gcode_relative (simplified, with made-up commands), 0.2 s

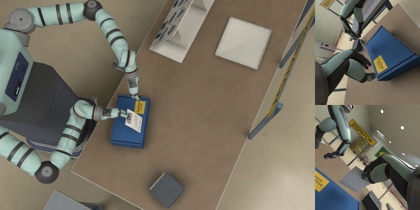R 578 -47 977, 66 5 -75, 75 6 66, 0, tips 13 34 104, 18 43 105, 3 45 104. L 592 80 940, 17 5 -98, -28 96 1, 22, tips 13 -22 104, 18 -57 105, 3 -56 105. Base. Camera 879 -392 2422, -12 28 -95, 98 21 -6

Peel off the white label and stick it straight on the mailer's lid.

T2 G91 G1 X0.0 Y-0.3 Z0.0 A0.0 B0.0 C0.0 S22.4
